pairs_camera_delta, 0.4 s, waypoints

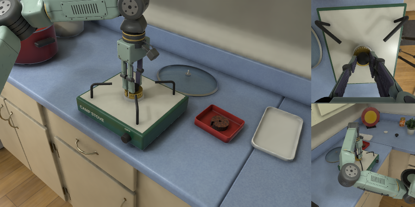R -69 -66 810, -6 78 62, -64 45 -63, 33. Base. Camera 575, 6 -78 -62

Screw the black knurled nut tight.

position x=+0 y=+0 z=+0 rotation rx=-0.3 ry=+3.7 rz=+2.9 grip=-32 | base forward=+0 left=+0 turn_left=+0.0
